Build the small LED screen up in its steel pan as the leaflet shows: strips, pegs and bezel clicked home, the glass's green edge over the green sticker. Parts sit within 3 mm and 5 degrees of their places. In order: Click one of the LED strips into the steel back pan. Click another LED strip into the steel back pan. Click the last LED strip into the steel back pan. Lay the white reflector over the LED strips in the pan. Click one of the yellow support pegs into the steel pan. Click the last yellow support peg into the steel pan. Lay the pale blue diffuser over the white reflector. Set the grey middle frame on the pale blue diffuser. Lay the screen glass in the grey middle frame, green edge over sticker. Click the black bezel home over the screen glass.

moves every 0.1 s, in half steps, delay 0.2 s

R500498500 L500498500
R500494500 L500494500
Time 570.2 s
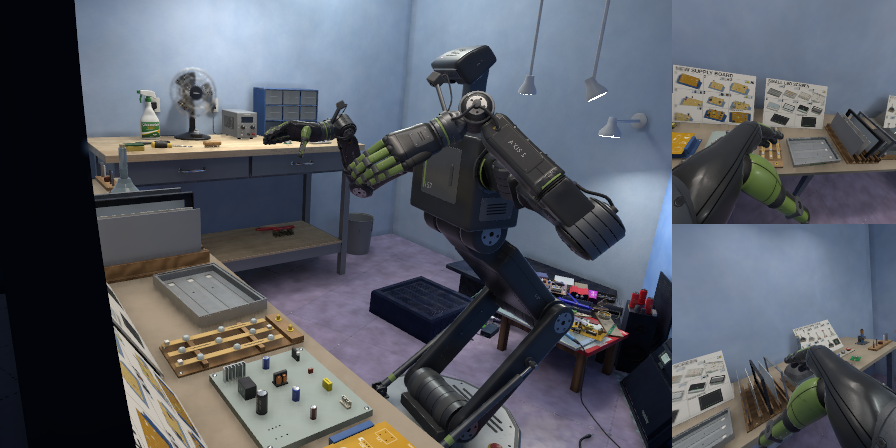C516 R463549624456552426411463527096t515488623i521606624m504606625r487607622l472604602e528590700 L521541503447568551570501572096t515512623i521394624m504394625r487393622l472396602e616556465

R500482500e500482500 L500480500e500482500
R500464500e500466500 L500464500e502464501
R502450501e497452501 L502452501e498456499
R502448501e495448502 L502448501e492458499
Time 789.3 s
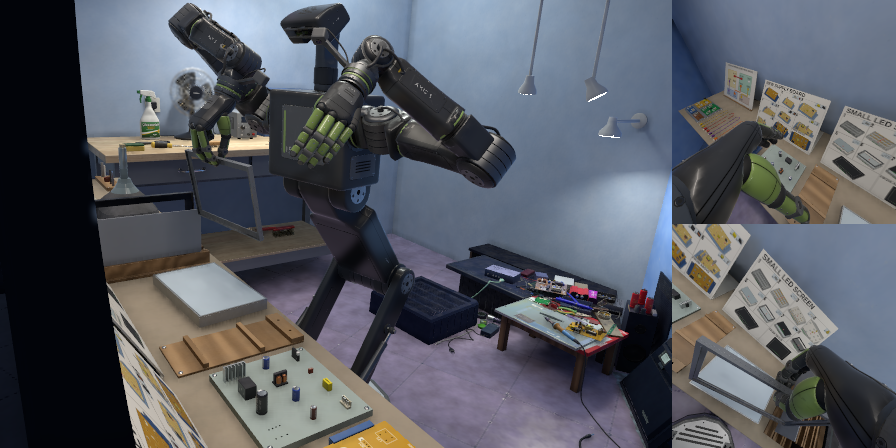C516 R436545526510599512425516436000t515538623i524552625m507553624r490543556l478542551e406473594 L487528468445584500499499600096t515512623i521394624m504394625r487393622l472396602e575533497

R508570497500506500500e510528459
R505550498e510524470
R502524501500502500500e507514483
R501506503m499495498e503504493
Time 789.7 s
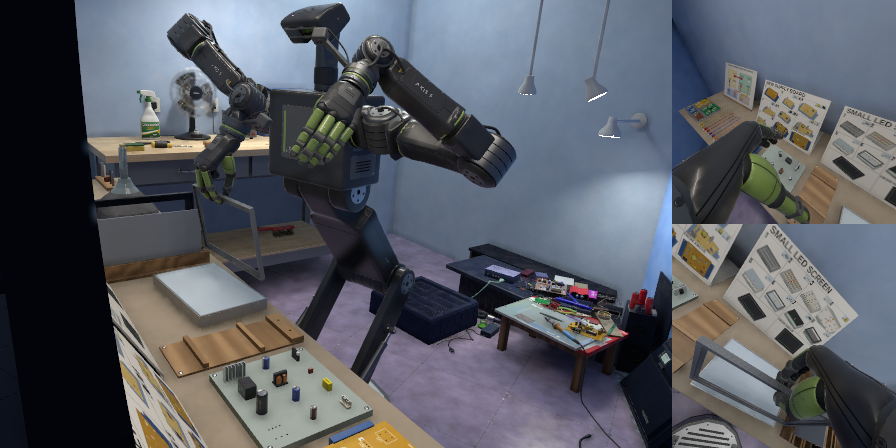C516 R439567523511599512421516441000t515538623i524552625m507553624r490543556l478542551e408480584 L487528468445584500499499600096t515512623i521394624m504394625r487393622l472396602e576533497

hold
hold
hold
hold
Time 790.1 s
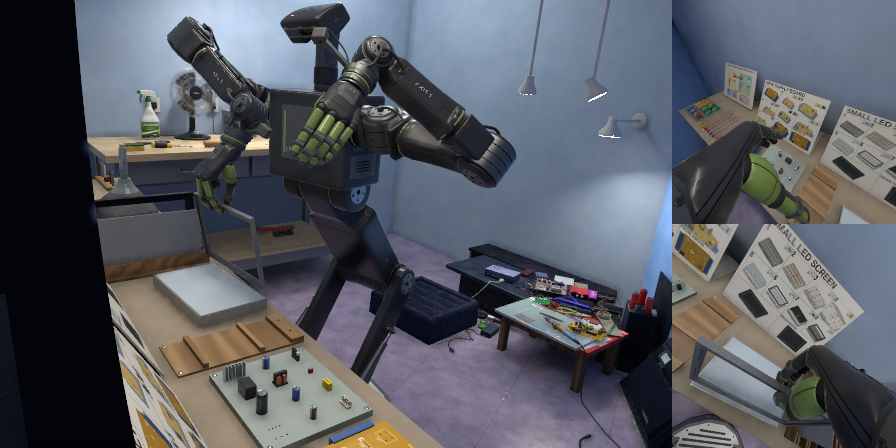C516 R440571523511599512421517442000t515538623i524552625m507553625r490543556l478542551e409482582 L487528468445584500499499600096t515512623i521394624m504394625r487393622l472396602e576532497

R498498504
R498496506
hold
hold
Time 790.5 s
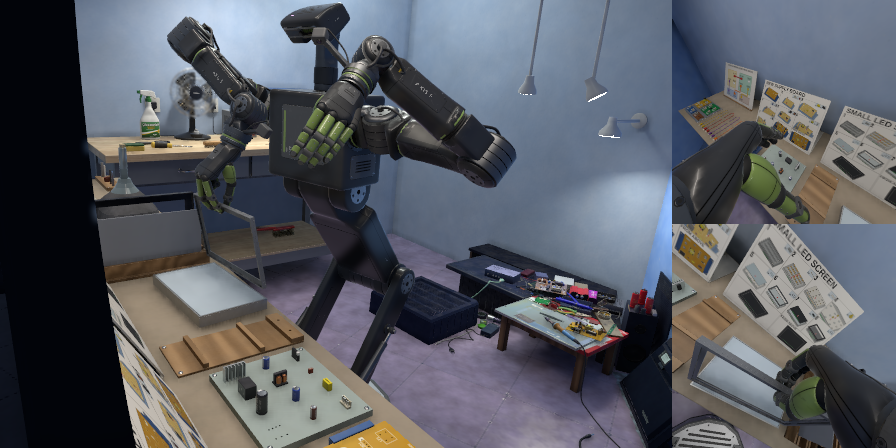C516 R440571523511599513421517442000t515538623i524552625m507553625r490543556l478542551e409482582 L487528468445584500499499600096t515512623i521394624m504394625r487393622l472396602e576532497

hold
R499514502503502499500e491522490
R499530502506504496500e482542480
R499530502506502496500e486538481
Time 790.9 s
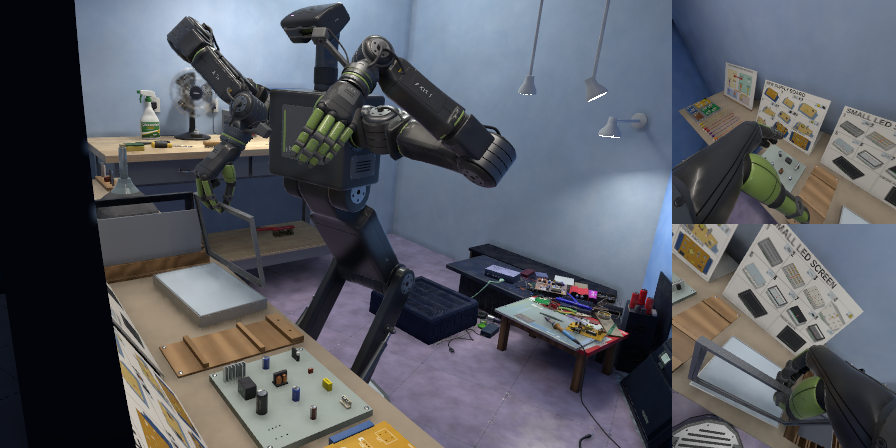C516 R439571523511599513421517442000t515538623i524552625m507553625r490543556l478542551e408482583 L487528468445584500499499600096t515512623i521394624m504394625r487393622l472396602e576532497

R499520502503502497500
R499514502
R499508502501500498500
R499504502
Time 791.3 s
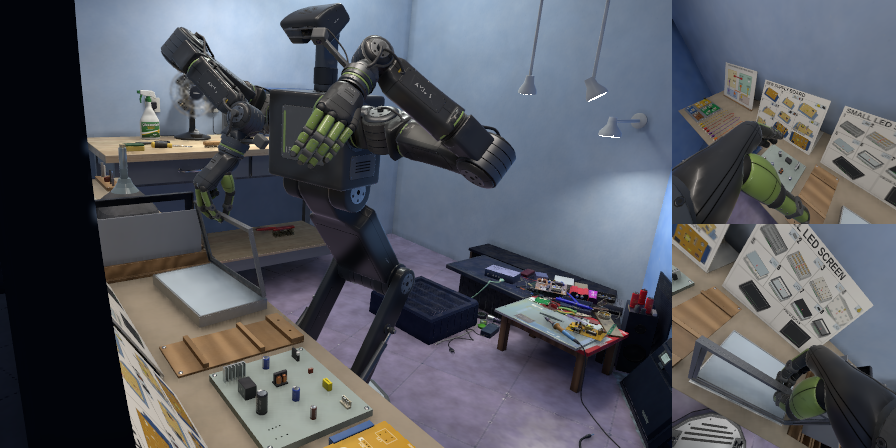C516 R439577523514598516420521444000t515538623i524552625m507553625r490543556l478542551e406488580 L487528468445584500499499600096t515512623i521394624m504394625r487393622l472396602e575533497

hold
hold
R500496504
R500494504
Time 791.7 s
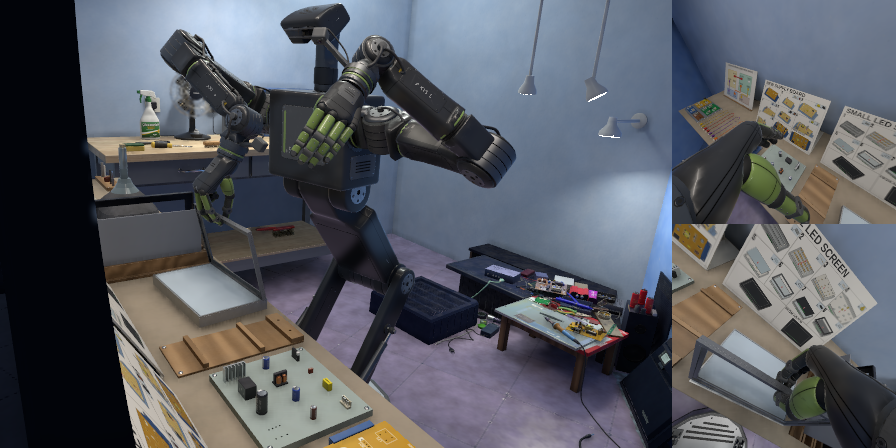C516 R439578523514598517420521444000t515538623i524552625m507553625r490543556l478542551e405489579 L487528468445584500499499600096t515512623i521394624m504394625r487393622l472396602e576533497

R498494504
R498496506
R498500504
R499504502
